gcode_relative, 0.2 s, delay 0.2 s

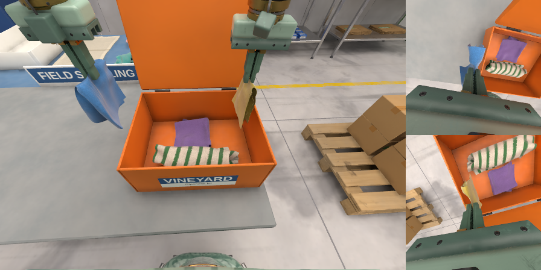R 513 -113 251, 0 0 -100, 5 100 0, 3. L 482 244 280, 0 -1 -100, 0 -100 1, 3. Base. Head 0 52. Camera 162 0 467, 62 0 -78, 0 -100 0

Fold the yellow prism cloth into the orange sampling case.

T1 G91 G1 X3.2 Y-1.9 Z-26.8 A0.0 B0.2 C0.8 S1.7
T2 G91 G1 X0.0 Y0.0 Z0.0 A0.0 B0.0 C0.0 S5.3
